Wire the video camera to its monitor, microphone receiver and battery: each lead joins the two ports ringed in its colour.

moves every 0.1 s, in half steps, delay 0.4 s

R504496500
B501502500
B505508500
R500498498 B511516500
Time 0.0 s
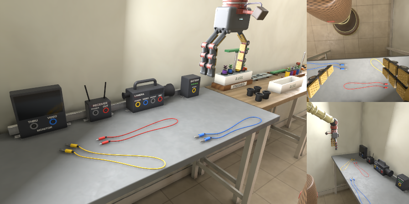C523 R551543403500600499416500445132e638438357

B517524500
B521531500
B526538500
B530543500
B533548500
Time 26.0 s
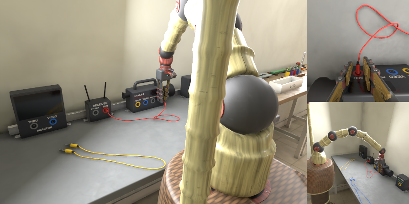C523 R515618540497600504417500444031e532496447

R564486385496444498500
R564494387496436498500
R564498385496432496500
R565498383496430496500
R567498382496428496500
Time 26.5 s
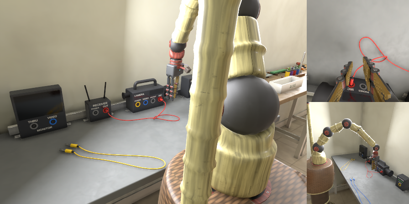C523 R528607518496600504437501423031e538477432

R567498382498428496500
R565496383498432496500
R564498385498436496500
R562508389498444498500
R558522395498452498500
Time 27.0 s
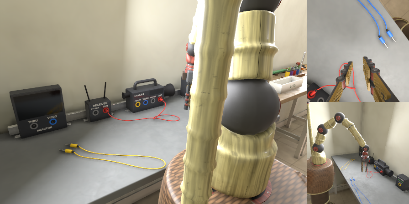C523 R545607487497600501496501400031e547463415

R542538424498466498500
R525552453498478498500
R511548479
R504530492
R500510496
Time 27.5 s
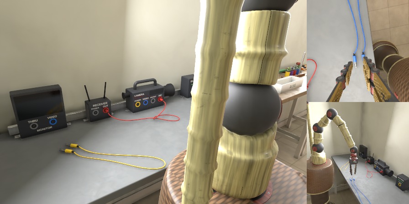C523 R562610458499600501546501411031e554455399

hold
R500496496
hold
hold
hold
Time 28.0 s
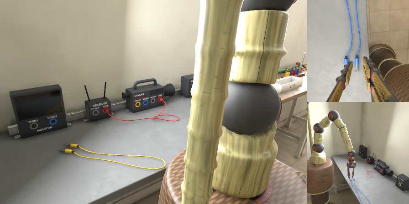C523 R564619455500600500552500414031e556459404

R498498498
R498498500
hold
R500498498
hold
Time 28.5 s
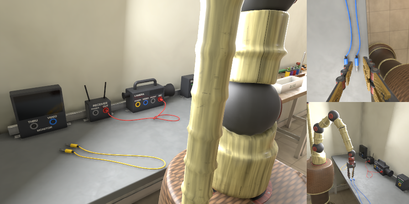C523 R564619455500600500552500414031e556459404

hold
R500506500
R502516500
R502530502
R502536504
R502534500
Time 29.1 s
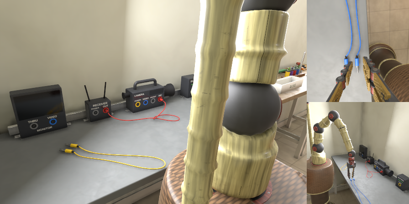C523 R564620455500600500551500414031e556459404

R500526498
R500516498
R500508496
hold
hold
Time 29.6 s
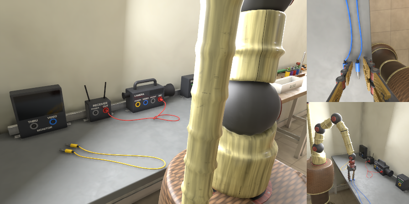C523 R565629456500600499551500414031e558465411

R498498498
hold
hold
R498498496
hold
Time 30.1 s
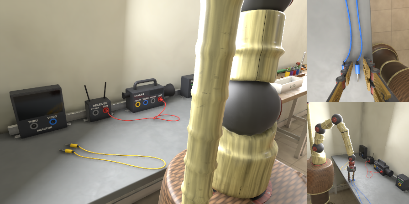C523 R565631456500600500551500414031e558467413

hold
hold
R498498498500500500469
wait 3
R500498496
hold
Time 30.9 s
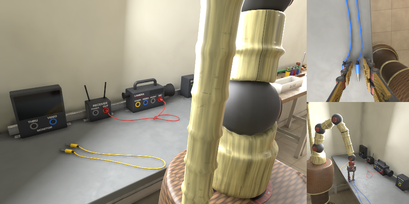C523 R565631456500600500551500414031e558467413

hold
hold
hold
hold
R498490500
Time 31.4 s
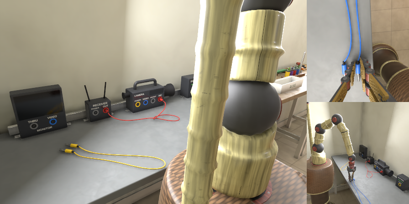C523 R565631456500600500551500414013e558467413

R496476500
R490454507502504500500
R477430517502510500500
R456426534500524500500
R433442552498542500500
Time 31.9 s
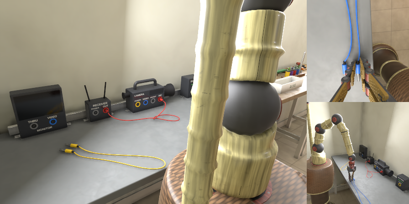C523 R564630456500600500551500414012e558467413

R420466568498556500500
R418486572500564500500
R418498568502566502500
R422500564502568502500
R424498562502568502500
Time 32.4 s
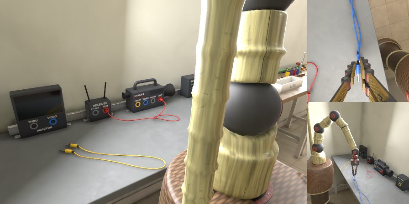C523 R553615465501600500529500404012e551459406

R422500562502568502500
R420500564502568502500
R418502568502568502500
R416504571502564500500
R418506572502556500500
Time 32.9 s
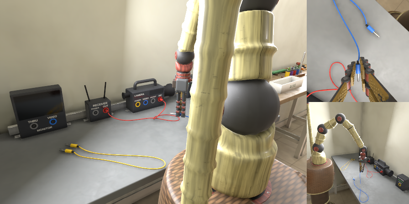C523 R531615484501600499468499405012e540465415

R428512566502542502500
R443516557504524502500
R462516542
R479512525
R491506512
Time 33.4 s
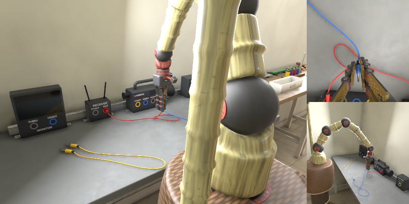C523 R509616504501600499421500438012e529475427

Re491506522
R500496500
hold
hold
hold
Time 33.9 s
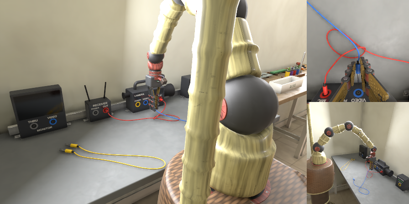C523 R501621513500600500418500443012e524484434

hold
R502496496
R502494496
R502494496500502500500
hold
Re493506516
hold
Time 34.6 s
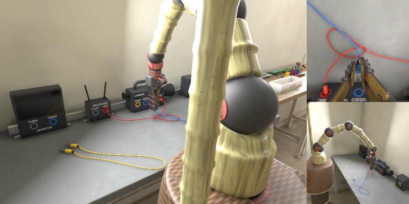C523 R501621513500600500418500443012e524483434

hold
hold
R491496510
R483496523
R478496529
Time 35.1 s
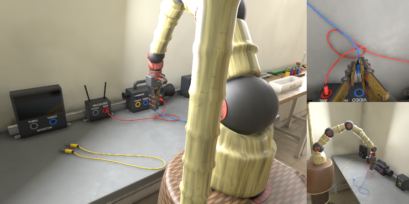C523 R502620512500600500417500444012e524483434

R480498527
R485496521
R487496515
R489494511
R494496508
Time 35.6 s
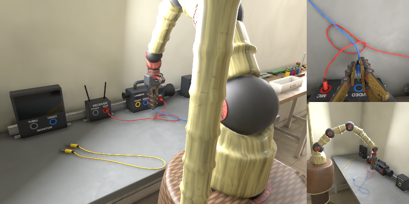C523 R499620517500600500417500444012e522486437

hold
hold
hold
hold
R496496504
